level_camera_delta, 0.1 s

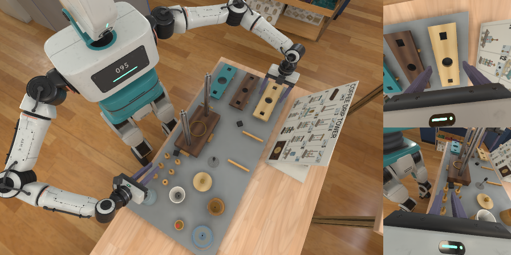R -207 853 189, 43 59 68, 87 -7 -49, 26. L 369 886 565, -8 99 -14, 87 0 -50, 100. Base. Camera 970, -4 91 40, 100 5 0

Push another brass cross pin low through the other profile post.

R493505484503501505500 L500500500500500500500 B500500500
